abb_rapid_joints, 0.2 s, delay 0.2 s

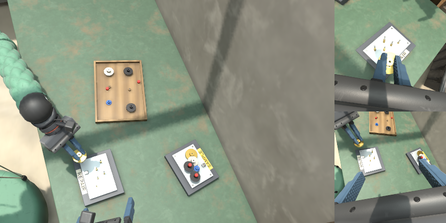R joints -19 51 29 141 -96 75 -49, 501 -381 322, 49 56 -67, 87 -30 39, 110. L joints 37 26 -70 129 -148 70 20, 503 -155 138, 27 -62 -74, -91 -40 0, 14. Torso joints 810. Camera 461 -499 1143, 34 31 -89, 85 -50 15
T_ROB_R: MoveAbsJ [-19.3,51.1,29.5,141.4,-96.5,74.6,-49.3], vmax, fine, tool0;
T_ROB_R: g_MoveTo 110.0;
T_ROB_L: MoveAbsJ [36.7,26.2,-70.5,128.7,-147.6,69.8,19.7], vmax, fine, tool0;
T_ROB_L: g_MoveTo 14.4;
Set_torso [810.4];

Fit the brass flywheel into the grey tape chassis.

T_ROB_R: MoveAbsJ [-19.2,51.2,29.5,141.5,-96.4,74.6,-49.1], vmax, fine, tool0;
T_ROB_L: MoveAbsJ [42.7,20.6,-73.5,121.8,-137.0,66.0,9.0], vmax, fine, tool0;
T_ROB_L: g_MoveTo 0.0;
Set_torso [809.2];
